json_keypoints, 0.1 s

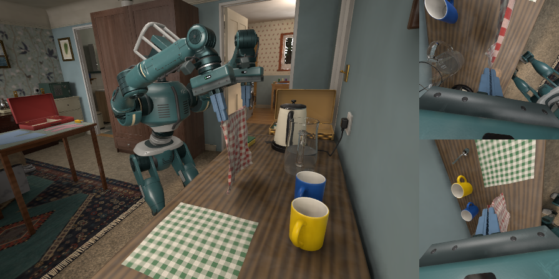R 659 -174 282, 32 3 -95, -86 -42 -30, 2. L 571 27 281, 6 -3 -100, -90 -43 -4, 2. Base. Camera 1073 -568 413, -73 61 -32, 65 76 -4
{"right": {"points": [621.0, -178.0, 395.9, 668.5, -169.7, 285.4, 649.9, -178.7, 278.9]}, "left": {"points": [564.4, 30.3, 401.2, 561.5, 22.6, 281.0, 581.2, 31.8, 281.9]}, "base": [0.0, 0.0, 0.000]}

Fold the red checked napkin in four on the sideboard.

{"right": {"points": [627.5, -174.5, 380.4, 673.9, -166.0, 269.5, 654.6, -175.3, 262.9]}, "left": {"points": [570.2, 31.5, 384.4, 566.7, 25.6, 264.1, 584.8, 34.1, 264.9]}, "base": [0.1, 0.2, 0.000]}
